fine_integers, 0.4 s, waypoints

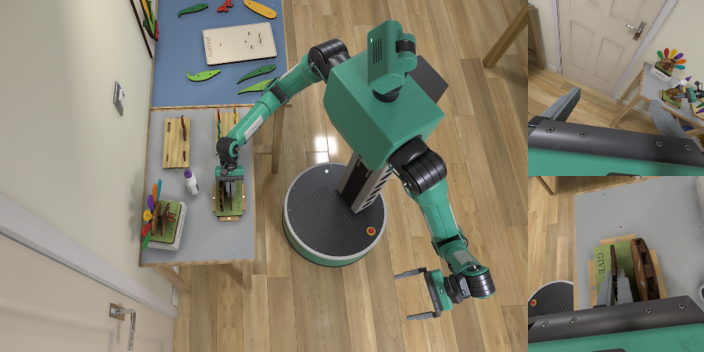R 540 -156 60, 31 56 -77, 87 -49 0, 6. L 315 521 403, 82 -35 -45, -29 -94 19, 110. Base. Camera 776 442 1734, -22 -33 -92, -85 53 1
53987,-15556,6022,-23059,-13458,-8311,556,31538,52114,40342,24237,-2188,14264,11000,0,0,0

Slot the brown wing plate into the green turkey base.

54157,-15662,6022,-23189,-13487,-8070,1556,31983,52071,40342,24257,-2191,14242,11000,10,21,7
